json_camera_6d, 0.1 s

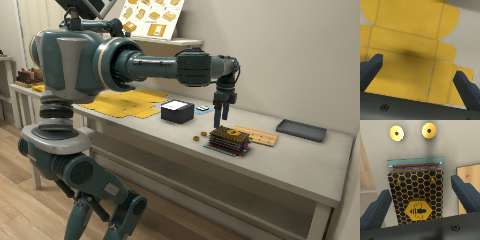R 156 3 1025, -6 93 35, 43 -29 85, 93. L -273 -281 1396, 18 77 62, 81 24 -53, 110. Base. Camera 1251, 5 -93 -35
{"right": {"position": [0.156, 0.003, 1.025], "rotation": [-0.902, -0.206, 0.379, 0.427, -0.295, 0.855], "gripper": 0.093}, "left": {"position": [-0.273, -0.281, 1.396], "rotation": [0.555, -0.596, 0.580, 0.813, 0.241, -0.530], "gripper": 0.110}, "base": [0.000, 0.000, 0.000]}

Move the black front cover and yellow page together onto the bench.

{"right": {"position": [0.173, 0.015, 1.008], "rotation": [-0.824, -0.244, 0.511, 0.563, -0.257, 0.786], "gripper": 0.110}, "left": {"position": [-0.273, -0.281, 1.397], "rotation": [0.554, -0.596, 0.581, 0.813, 0.240, -0.530], "gripper": 0.110}, "base": [0.000, 0.000, 0.000]}
